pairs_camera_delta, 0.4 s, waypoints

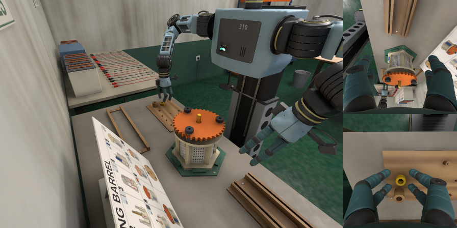R -40 -101 1059, 1 84 54, 51 46 -73, 37, tips 19 -26 131, 19 26 131, -19 26 131, -19 -27 131. L 245 81 469, -26 59 76, -76 35 -54, 112, tips 19 66 131, 19 -66 131, -19 -66 131, -19 66 131. Base. Camera 538, -1 -84 -54

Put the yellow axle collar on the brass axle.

R: position x=-1 y=+27 z=+12 rotation rx=-0.1 ry=+0.2 rz=+0.6 grip=+1 thumb thumb_x=+0 thumb_y=+0 thumb_z=+0 index index_x=+0 index_y=+0 index_z=+0 middle middle_x=+0 middle_y=+0 middle_z=+0 ring ring_x=+0 ring_y=+0 ring_z=+0 | L: position x=+0 y=+0 z=+0 thumb thumb_x=+0 thumb_y=-1 thumb_z=+0 index index_x=+0 index_y=+0 index_z=+0 middle middle_x=+0 middle_y=+0 middle_z=+0 ring ring_x=+0 ring_y=+0 ring_z=+0 | base forward=+0 left=+0 turn_left=+0.0
